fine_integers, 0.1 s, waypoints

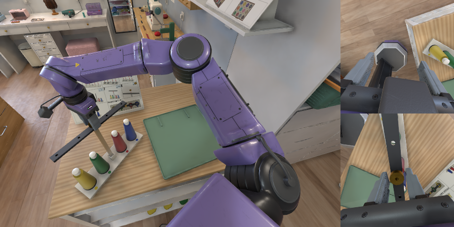R 558 -73 289, 0 0 -100, 95 32 0, 36. L 427 278 313, 0 0 -100, 56 -83 0, 94. Base. Camera 109 -53 724, 50 -45 -74, -67 -74 0
55757,-7265,28921,18266,25551,48,3589,42702,27831,31274,-29991,-9276,-45,9400,0,0,0

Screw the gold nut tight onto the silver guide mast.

55743,-7239,28895,7061,30615,45,3589,42740,27784,31310,-29989,-9276,-46,9400,0,1,1
